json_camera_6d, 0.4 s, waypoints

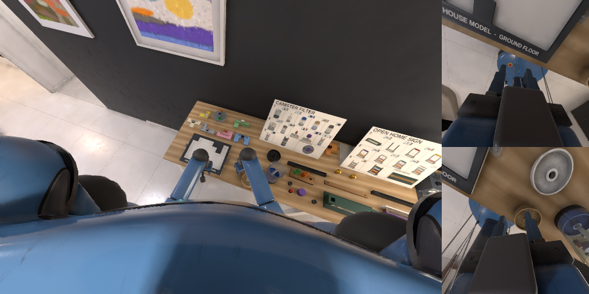R 124 141 878, 0 46 89, 90 -38 20, 40. L -94 146 893, 0 46 89, 99 12 -6, 40. Base. Camera 947, 0 -46 -89
{"right": {"position": [0.124, 0.141, 0.878], "rotation": [-0.434, -0.799, 0.416, 0.901, -0.385, 0.201], "gripper": 0.040}, "left": {"position": [-0.094, 0.146, 0.893], "rotation": [0.134, -0.881, 0.454, 0.991, 0.117, -0.065], "gripper": 0.040}, "base": [0.000, 0.000, 0.000]}

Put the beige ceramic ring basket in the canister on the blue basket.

{"right": {"position": [0.124, 0.141, 0.878], "rotation": [-0.434, -0.799, 0.416, 0.901, -0.385, 0.200], "gripper": 0.040}, "left": {"position": [-0.095, 0.146, 0.893], "rotation": [0.134, -0.881, 0.455, 0.991, 0.117, -0.065], "gripper": 0.040}, "base": [0.002, 0.031, -0.176]}
